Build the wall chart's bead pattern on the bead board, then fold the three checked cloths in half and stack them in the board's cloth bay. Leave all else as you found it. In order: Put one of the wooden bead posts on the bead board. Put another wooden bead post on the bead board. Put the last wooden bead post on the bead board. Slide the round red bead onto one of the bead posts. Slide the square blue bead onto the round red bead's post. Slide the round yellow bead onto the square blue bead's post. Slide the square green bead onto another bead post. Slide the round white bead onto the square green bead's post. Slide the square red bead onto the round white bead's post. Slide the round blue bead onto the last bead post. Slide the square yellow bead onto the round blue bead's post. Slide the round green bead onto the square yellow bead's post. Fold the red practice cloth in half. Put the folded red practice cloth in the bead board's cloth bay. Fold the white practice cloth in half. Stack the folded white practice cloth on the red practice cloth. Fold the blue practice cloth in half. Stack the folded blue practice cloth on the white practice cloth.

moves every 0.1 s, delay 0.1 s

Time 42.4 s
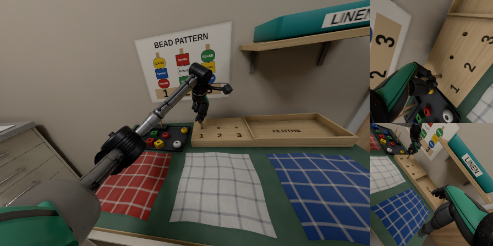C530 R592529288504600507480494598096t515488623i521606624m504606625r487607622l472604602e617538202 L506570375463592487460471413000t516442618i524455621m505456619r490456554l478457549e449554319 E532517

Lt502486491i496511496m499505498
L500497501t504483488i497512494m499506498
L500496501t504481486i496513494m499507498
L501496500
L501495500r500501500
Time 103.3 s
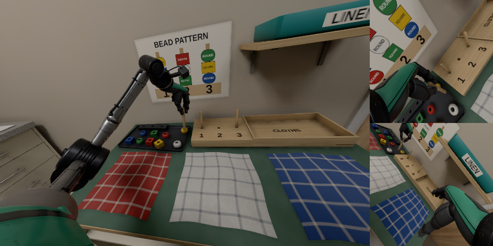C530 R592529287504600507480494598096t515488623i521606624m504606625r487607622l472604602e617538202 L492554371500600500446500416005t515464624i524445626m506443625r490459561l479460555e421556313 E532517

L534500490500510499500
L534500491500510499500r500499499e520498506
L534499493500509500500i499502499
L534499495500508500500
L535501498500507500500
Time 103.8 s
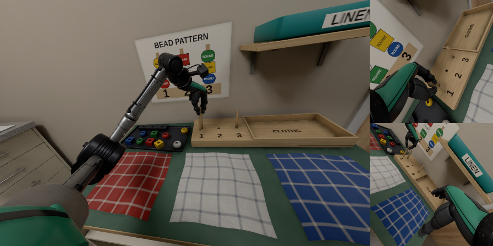C530 R592529288504600507480494598096t515488623i521606624m504606625r487607622l472604602e617538202 L510554367500600500433500426005t515464624i524445626m506443625r490458561l479460555e432556317 E532517

L535501501500506499500
L533501505500506499500t500495499m500503499r500500499l500500499
L529501509501506500500t500494499
L522501513501504500500r500500498
L514501517t500496499l500499499
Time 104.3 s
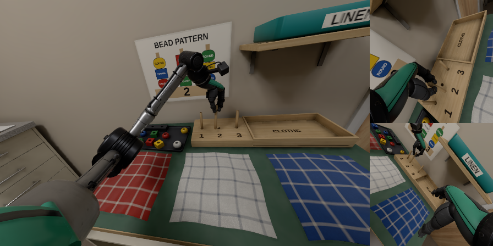C530 R592529288504600507480494598096t515488623i521606624m504606625r487607622l472604602e617538202 L526555369499600500425499434004t516463624i524445625m506443625r490459560l478460555e446554319 E532517

L508501517500501499500t500497499m500502499r499500500
L504501514t500498499i500501499r500500501l501500501
L502500509501501500500t500498499r500500502
Lt500498500r500501502l501501502
Lt500497499i500501500r500501502
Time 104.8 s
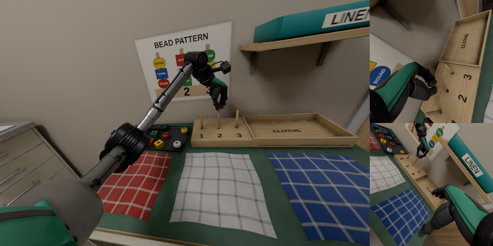C530 R592529288504600507480494598096t515488623i521606624m504606625r487607622l472604602e617538202 L530556376500600500424499435005t515464624i524445625m507443625r490459561l479460555e453551320 E532517

Lt500494498i499502500m500503499
Lr500499499l500500499
L500500500t500496499m500502499
L500501500
L500502500t500497499i500502499
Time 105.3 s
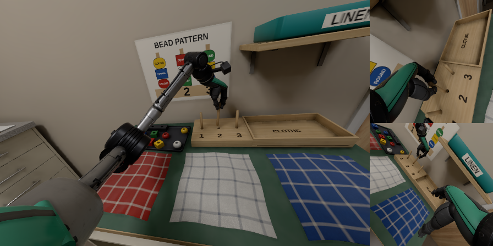C530 R592529288504600507480494598096t515488623i521606624m504606625r487607622l472604602e617538202 L530556376500600500424500435005t515464624i523445626m507443625r490459561l479460555e453551320 E532517

L500502500t500497499i500501499
L500503500r500501501l500500501
L501505500t500496499i500501500
L501506501t500493498i500503499m499503498r499500500
L500505500t500492498m499504498r500499498l501499498
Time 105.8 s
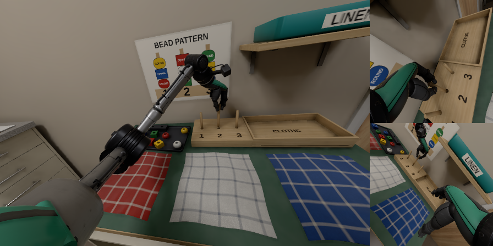C530 R592529288504600507480494598096t515488623i521606624m504606625r487607622l472604602e617538202 L530558376500600500424500435005t515464624i524445625m507443625r490459562l478460556e452552319 E532517

L500505500i499503499r500500497
L500505500r500499497
L500505500t500494498l500499498
L499505499t500495499m500503499
L499506500t500496499i500502500
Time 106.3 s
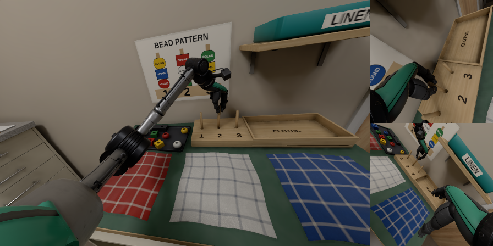C530 R592529288504600507480494598096t515488623i521606624m504606625r487607622l472604602e617538202 L530560376500600500424500435003t516462624i524445625m506443625r490458558l479459553e452554319 E532517

Ll500501501
L500502500t500497499i500501500r500500501
Lt500498499m500502499r500501502l501501502
Lm500501500r500501503
Lt499499500i499500500l501500502
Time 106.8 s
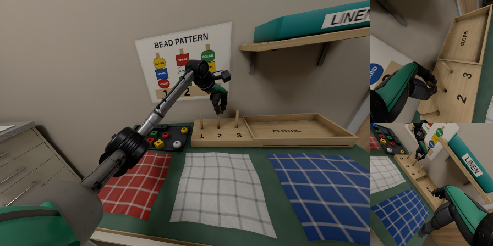C530 R592529288504600507480494598096t515488623i521606624m504606625r487607622l472604602e617538202 L530562376500600500424500435004t516463624i524446626m506444625r490459559l479460554e452555319 E532517

Lr500500502l500500502
Lr500500502
L500499500l500501502
L500497500r500501502
L500496500
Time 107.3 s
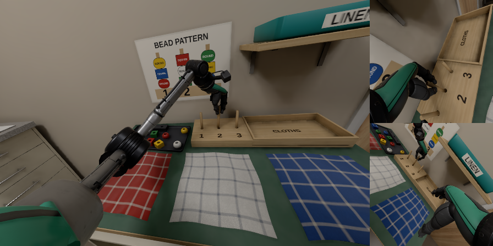C530 R592529288504600507480494598096t515488623i521606624m504606625r487607622l472604602e617538202 L530562376500600500424500435006t515464625i523445626m506443625r490459563l479460557e452555319 E532517

L499496500500500499500m501501500
L499497499r500500501l500500501
L499499499499500498500
L499499498499500498500t500499499
L498500499499500498500
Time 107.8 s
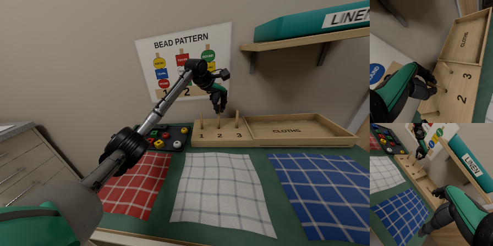C530 R592529288504600507480494598096t515488623i521606624m504606625r487607622l472604602e617538202 L530561376502600499424501435006t515465625i523445626m507443626r490460564l478461558e451554319 E532517

L498499499500500498500
L498500499499500498500
L499500498499500498500t501498500
Lt501497499
L500500499500500499500
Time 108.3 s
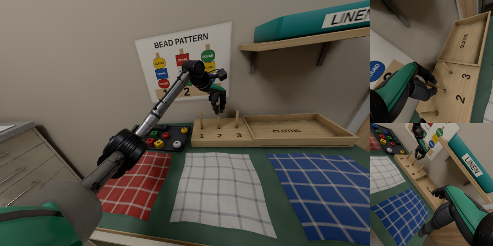C530 R592529288504600507480494598096t515488623i521606624m504606625r487607622l472604602e617538202 L529561375505600498424503435006t515465624i523445626m507443626r490460564l478461558e450556319 E532517

hold
Lt500498500
Lt500496499m499502499r500500499l501500499
Lt501494499i500502499r500500498l501499498
Lt501496499
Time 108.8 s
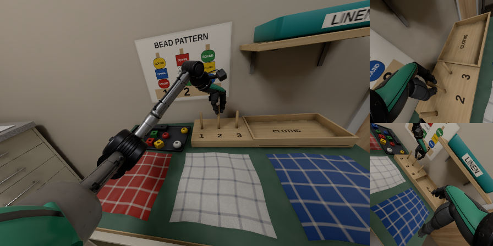C530 R592529288504600507480494598096t515488623i521606624m504606625r487607622l472604602e617538202 L529561375506600498424503435006t515464624i523445626m506443626r490460564l479461558e449556319 E532517

Lt500497499i500501499
Lt500498500
L500499501
L501499502t500496499i500502500
L501500502
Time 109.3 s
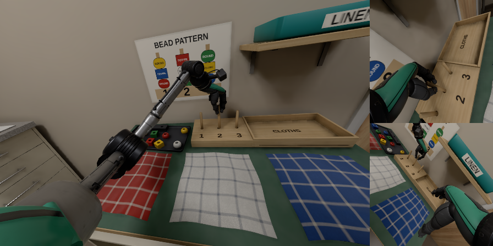C530 R592529288504600507480494598096t515488623i521606624m504606625r487607622l472604602e617538202 L529561376506600498424503435005t516464625i524445625m506443625r490460563l479460556e449556319 E532517

L501500502t500497499i500501500
L501500502t500498499
L502499502
L501500502t500499499m500501499r500500501l500501501
Lt500499500
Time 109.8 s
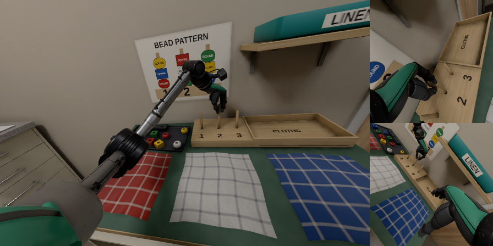C530 R592529288504600507480494598096t515488623i521606624m504606625r487607622l472604602e617538202 L530561377506600498424503435005t516464624i524445626m506443625r490460563l479460556e451555319 E532517

L500500501t500497499
Lt500493499i499502499m500503499r500500499l500500499
Lt500492498i499503499r500500497l500499498
Lt500494498
Lt500496499r500499497l501499498
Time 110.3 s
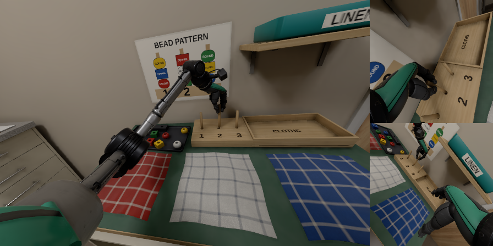C530 R592529288504600507480494598096t515488623i521606624m504606625r487607622l472604602e617538202 L530561377506600498424503435004t516463624i524445625m506443625r490460562l478460556e451555319 E532517

L499500498t500498499i500502499m500502499
L499500496i500501499r500499500
L499501496t500498500r500500502l500500501
Lt500497499l500501502
L500501499t500494499i499502500m500503499l500500501
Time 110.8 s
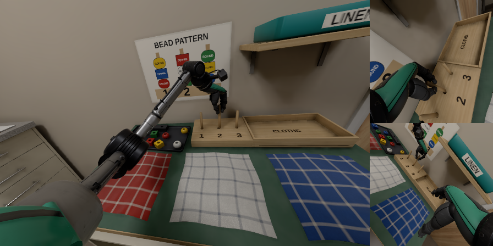C530 R592529288504600507480494598096t515488623i521606624m504606625r487607622l472604602e617538202 L530561376506600498424503435005t515464624i524445625m506443625r490459561l479460555e450556319 E532517

L500502500t500494498r500500499l500500499
L500504500r500499498
L499504500t500497499
L500503500t499498499i500502499m500502499
L500501500i500501499r499500501l500500501
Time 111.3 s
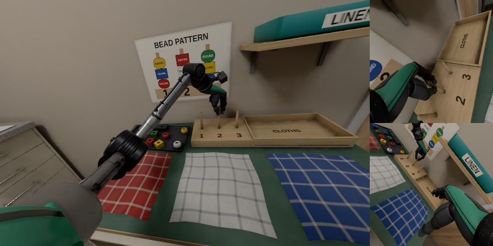C530 R592529288504600507480494598096t515488623i521606624m504606625r487607622l472604602e617538202 L530563376506600498424503435004t516463624i524445626m506443625r490458560l479460554e450557319 E532517

Lt499498500r500501502
Lt500497499l500500502
Lt500494499i499502500m500503499l501500501
Lr500500499l501500499
L499500499t500495499
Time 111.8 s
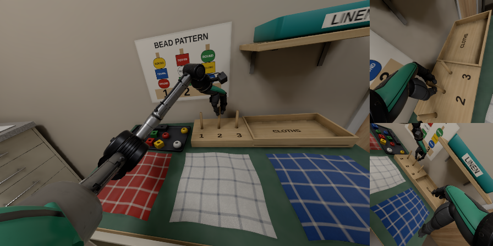C530 R592529288504600507480494598096t515488623i521606624m504606625r487607622l472604602e617538202 L530563376506600498424503435004t515463624i524445625m506443625r490459562l479460556e450557319 E532517

L499501499t500497499i500502499m500502499
L499502498t500498499i500501499
L499503498r500500501l500500501
L498504498t500498499m500501499
L499504498r500500502l500501502
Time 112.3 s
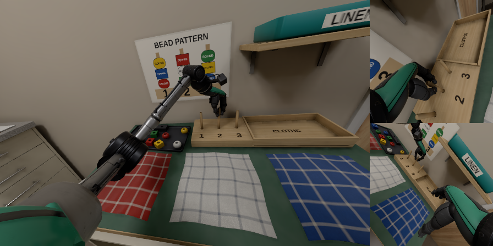C530 R592529288504600507480494598096t515488623i521606624m504606625r487607622l472604602e617538202 L530564376506600498424503435005t515464624i524445625m506443625r490459561l479460555e449558318 E532517

L499505499t500496499i500501500
L499505499t500493498i500502500m500503499r499500500l501500500
L499506500t501491497i499503499m500504498r499500497l500499498
L500505500i499504499l501499498
L500505500t500494498i499503499m500504499l500500498
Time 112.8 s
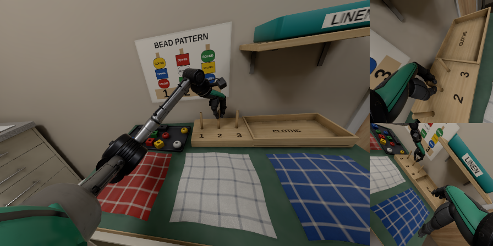C530 R592529288504600507480494598096t515488623i521606624m504606625r487607622l472604602e617538202 L529567375506600498424503435003t515463624i524445625m506443625r490459561l479460555e448559318 E532517

L500505499r500499498l500499498
L500504499r500499498
L500503500t500495499m500503499
L500503500t500496499i499502499
L500503500
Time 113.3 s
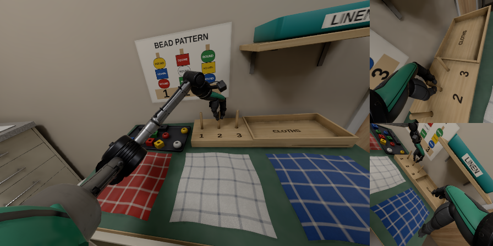C530 R592529288504600507480494598096t515488623i521606624m504606625r487607622l472604602e617538202 L529569375506600498424503435004t515463624i524446625m506443625r490458558l478459553e447561318 E532517

Lt500497499i500501500m500502499r500500501l501501501
Lr500500502
Ll501501502
Lt500497499i500500499r500500502
Lt500498500
L500499500r500500502l500500501
L500497500t500495499i499502500m500503499r500500501
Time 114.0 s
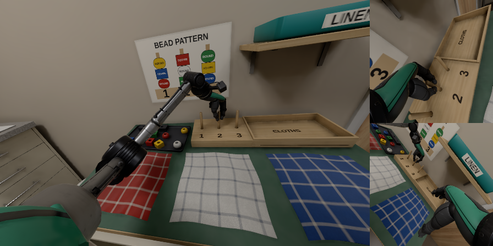C530 R592529288504600507480494598096t515488623i521606624m504606625r487607622l472604602e617538202 L529569375506600498424503435005t515464624i524445625m506443625r490459561l479460555e447561318 E532517

L500495500r500500499l500500499
L500495500t500496498i500502500m500502499
L500496500
L500497500t500497499i500501500l501500500
Lr500500501
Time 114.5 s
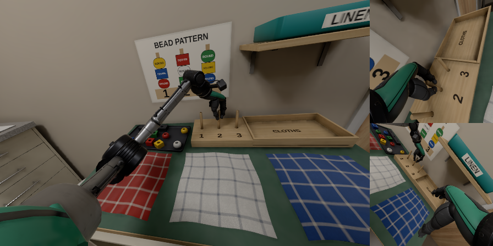C530 R592529288504600507480494598096t515488623i521606624m504606625r487607622l472604602e617538202 L529568375506600498424503435004t515464624i524445625m506443625r490459560l478460555e448560318 E532517

Lt500495499
L499499499i499501499
Lt500496499
hold
L500501500t499497499
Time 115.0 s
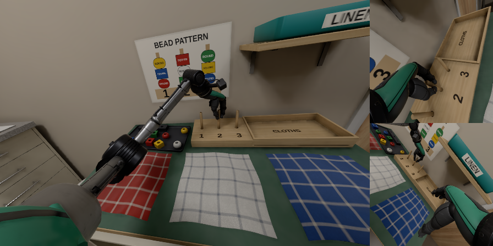C530 R592529288504600507480494598096t515488623i521606624m504606625r487607622l472604602e617538202 L529567375506600498424503435004t516463624i524445625m506443625r490459561l479460555e448560318 E532517

L500502500t499496499
L500504500i500502500m500503499r500500499
L500504500t500495499
L500503500l500500499
Lt500496499
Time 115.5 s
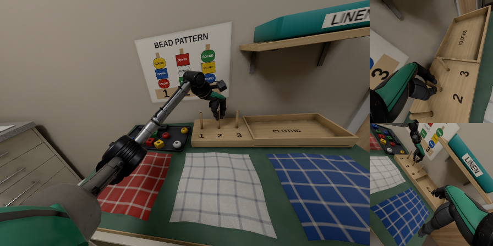C530 R592529288504600507480494598096t515488623i521606624m504606625r487607622l472604602e617538202 L529569375506600498424503435005t515463624i524445626m506443625r490459561l479460555e448560318 E532517

Lt500497499m500502499
Lt500498499i500501499r500500501l500500501
hold
Lt500499500m500501500
Li500500501m500500501r500500499l500500499
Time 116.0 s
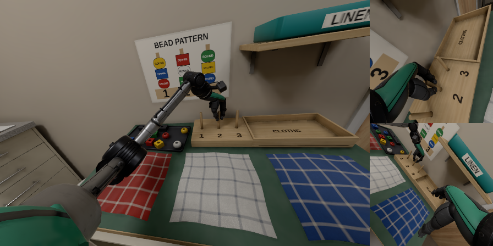C530 R592529288504600507480494598096t515488623i521606624m504606625r487607622l472604602e617538202 L529569375506600498424503435005t515464624i524445625m506443625r490459561l478460555e448561317 E532517

Lt500501500i500499501m500499500r500500499
Lt500501500i500498501m500498500
Lt500502500i500497500m500497500
Lt500503500i500497500m500497500
Lt500508500i500490500m500492500r500500502l500500502
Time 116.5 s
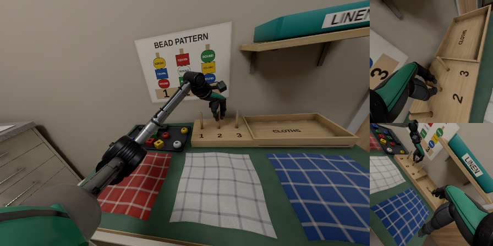C530 R592529288504600507480494598096t515488623i521606624m504606625r487607622l472604602e617538202 L529569375506600498424503435009t515466625i524443626m506441626r490459560l478460554e448561317 E532517

Lt500513500i500486500m500487500l501501504
Lt500515500i500484499m500485500
Lt500510500m500490500r500500502
Lr500500502l500500502
hold
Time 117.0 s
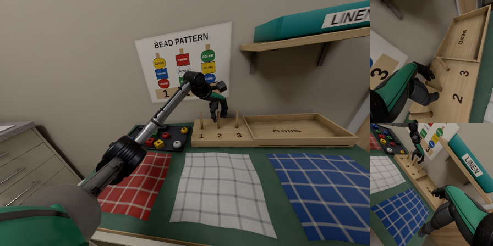C530 R592529288504600507480494598096t515488623i521606624m504606625r487607622l472604602e617538202 L529569375506600498424503435041t515481625i524426625m506425626r490459562l479461558e448561317 E532517

Lr500500502
hold
Lr500500502
hold
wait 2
L500495499t500501500i500499500m500499500
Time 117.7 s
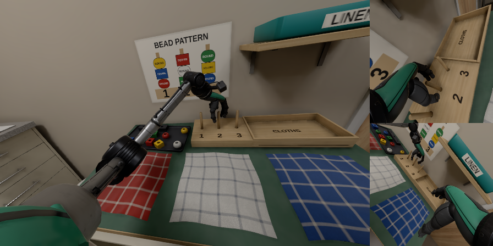C530 R592529288504600507480494598096t515488623i521606624m504606625r487607622l472604602e617538202 L529569375506600498424503435044t515483625i524424625m506424626r490459566l479461559e448561317 E532517

L500490499
L500482500
L499477500
L496473500
L492473500500499500500e499485504
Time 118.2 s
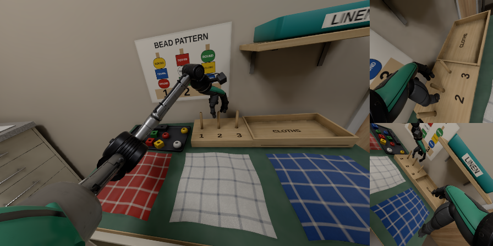C530 R592529288504600507480494598096t515488623i521606624m504606625r487607622l472604602e617538202 L529562375506600498424503435045t515483625i524423625m506423626r490459566l479461559e449558318 E532517

L483479501500495501500e490489503
L473487501500490501500
L465494501500487502500
L461498502500487502500
L460499502500487502500
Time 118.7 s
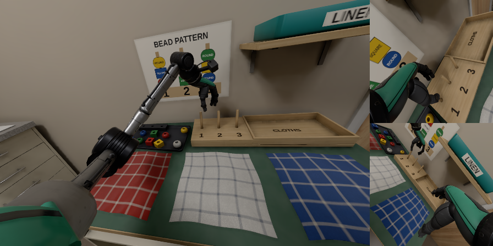C530 R592529287504600507480494598096t515488623i521606624m504606625r487607622l472604602e616538202 L517554375504600499434502425045t515483625i524423625m506423626r490459566l479461559e443554319 E532517

L461500502500487502500
L461499501500487502500
L461500501500487502500
L462503502500487502500
L463507503500487502500
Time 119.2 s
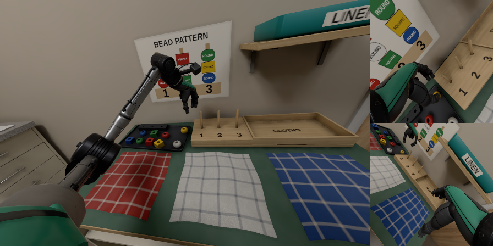C530 R592529287504600507480494598096t515488623i521606624m504606625r487607622l472604602e616538202 L497554376502600500452501412045t515483625i524423625m506423626r490459566l479461559e429555316 E532517

L464512503499488501500
L465516504499488501500
L466519504500488501500
L466520504500488500500
L466520504500489500500e472497484
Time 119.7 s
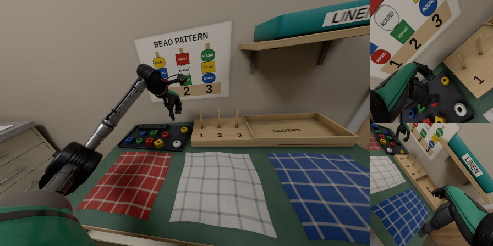C530 R592529287504600507480494598096t515488623i521606624m504606625r487607622l472604602e617538202 L479561378500600500473500404045t515483625i524423625m506423626r490459566l479461559e416556311 E532517

L468519504500489500500e474494484
L472516503500490500500
L477513502500492500500
L483510502500494501500
L489507502500496501500
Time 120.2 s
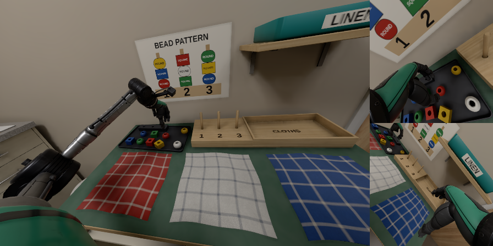C530 R592529288504600507480494598096t515488623i521606624m504606625r487607622l472604602e617538202 L466570380501600500488500401045t515483625i524423625m506423626r490459566l479461559e404555303 E532517

L494503501
hold
hold
hold
L500503500
L500506500
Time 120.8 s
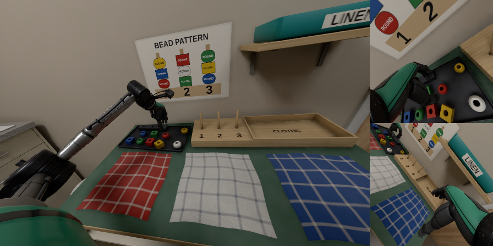C530 R592529288504600507480494598096t515488623i521606624m504606625r487607622l472604602e617538202 L463572381500600500492500400045t515483625i524423625m506423626r490459566l479461559e402554302 E532517

L499510500
L498514501
L498518501
L498519501
L499520501
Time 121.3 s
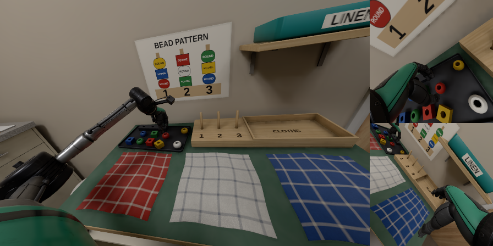C530 R592529288504600507480494598096t515488623i521606624m504606625r487607622l472604602e617538202 L462579381500600500492500400045t515483625i524423625m506423626r490459566l479461559e401555301 E532517

L499521500
L499519500
L500516500
L500512500
L500508499
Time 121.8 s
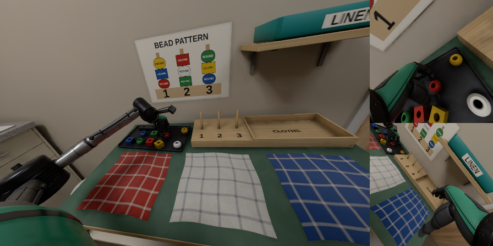C530 R592529288504600507480494598096t515488623i521606624m504606625r487607622l472604602e617538202 L462588381500600500491500400045t515483625i524423625m506423626r490459566l479461559e399556299 E532517

L500504499
L500501500
L500500500
hold
Lt500496500i500502500m500503500
Lt500494500i500505500m500505500
Lm500505500
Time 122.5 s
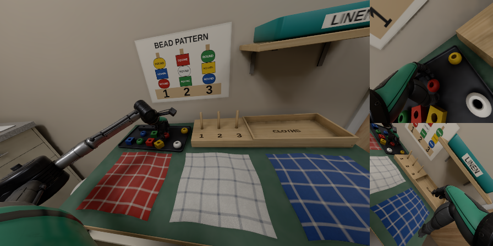C530 R592529288504600507480494598096t515488623i521606624m504606625r487607622l472604602e617538202 L462590381500600500492500400044t515483625i524424625m506423625r490459566l479461559e399556298 E532517

Lt500495500i500504500m500505500
Lt500495500i500504500m500505500
Lt500495500i500504500m500505500
Lt500500499i500499500m500505500
Lt500496499i499501500m500501499
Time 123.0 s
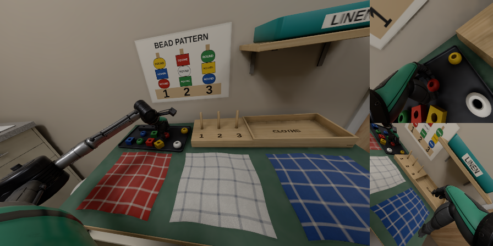C530 R592529288504600507480494598096t515488623i521606624m504606625r487607622l472604602e617538202 L462590381500600500491500400031t515476625i524430625m506431626r490459566l479461559e399556298 E532517

Lt501491498i499503499m500502498r500500498l500500499
Lt501489498i499505499m500502498r500500497l501500497
Lm500504499
Lr500500497
Lr500500497l501500498
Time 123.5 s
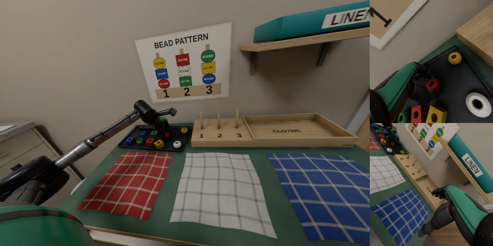C530 R592529288504600507480494598096t515488623i521606624m504606625r487607622l472604602e617538202 L462590381500600500491500400030t515475624i524429625m506431625r490459563l479461557e399556298 E532517

Ll500500498
Lr499500497l500500498
Ll500500498
Lr500500497l500499498
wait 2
L500496500t500492498r500499498l500499499
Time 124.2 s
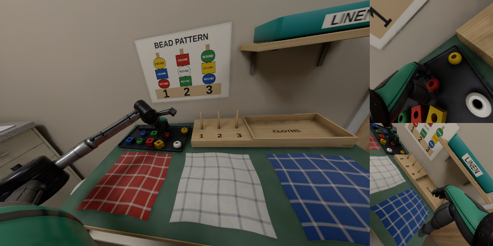C530 R592529288504600507480494598096t515488623i521606624m504606625r487607622l472604602e617538202 L462590381500600500491500400030t515475624i524429625m506432625r490460558l479460553e399556298 E532517

L500491500
L500485500
L501480500r499499499l500499499
L504476500
L508473499
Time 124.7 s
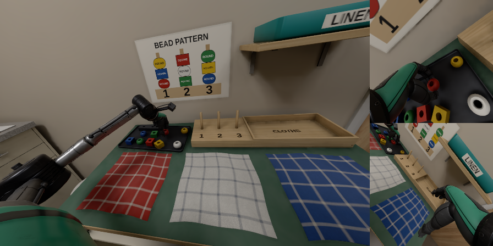C530 R592529288504600507480494598096t515488623i521606624m504606625r487607622l472604602e617538202 L462585381500600500491500400030t515475624i524429625m506432625r490458556l478459552e400556299 E532517

L514474499500501500500
L521475499
L525478499500502500500
L527478499
L526478499500502500500
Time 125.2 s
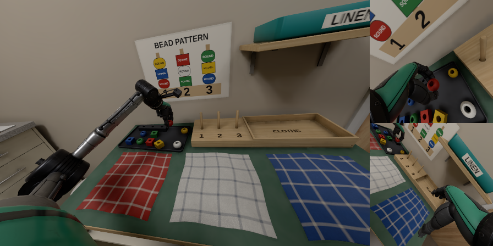C530 R592529288504600507480494598096t515488623i521606624m504606625r487607622l472604602e617538202 L471571381500600500490500401030t515475624i524429625m506432625r490458556l478458551e408558305 E532517

L527478499500502500500
L526479498500502500500
L527479498500502500500
L527480499500502500500
L528481499
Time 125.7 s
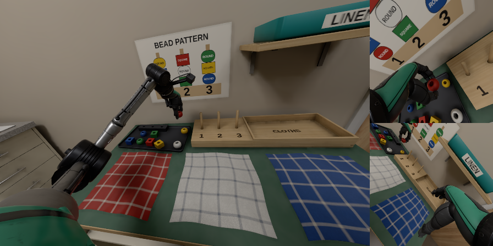C530 R592529288504600507480494598096t515488623i521606624m504606625r487607622l472604602e617538202 L485560380500600500486500401030t515475624i524429625m506432625r490458556l478458551e422557313 E532517

L529485498500501500500
L530489498500501500500
L531495498501501500500
L531498498501501500500
L528499498
